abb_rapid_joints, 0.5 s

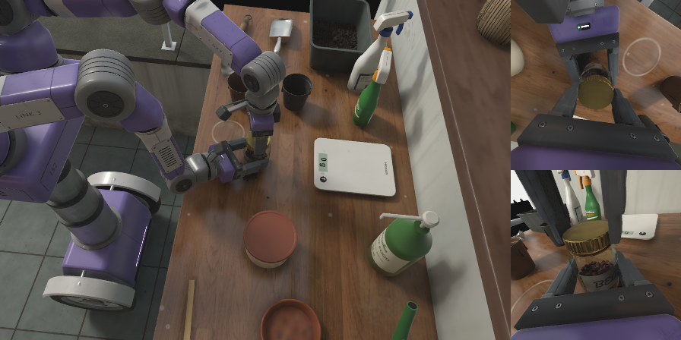R joints -21 82 -24 95 160 70 8, 606 38 48, 81 54 -21, 55 -83 0, 69. L joints 5 78 47 51 112 -79 -128, 605 38 111, 1 0 -100, -24 97 0, 59. Torso joints 368. Camera 608 -512 862, 0 52 -85, 99 9 5
T_ROB_R: MoveAbsJ [-20.8,82.2,-24.4,95.0,160.4,70.3,7.9], vmax, fine, tool0;
T_ROB_R: g_MoveTo 69.0;
T_ROB_L: MoveAbsJ [5.2,77.8,46.9,50.8,111.9,-78.8,-128.3], vmax, fine, tool0;
T_ROB_L: g_MoveTo 59.3;
Set_torso [368.3];

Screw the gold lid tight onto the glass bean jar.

T_ROB_R: MoveAbsJ [-20.2,82.5,-25.0,94.0,157.2,70.8,9.4], vmax, fine, tool0;
T_ROB_R: g_MoveTo 94.0;
T_ROB_L: MoveAbsJ [5.4,77.9,47.0,51.1,111.8,-78.9,-130.9], vmax, fine, tool0;
T_ROB_L: g_MoveTo 85.3;
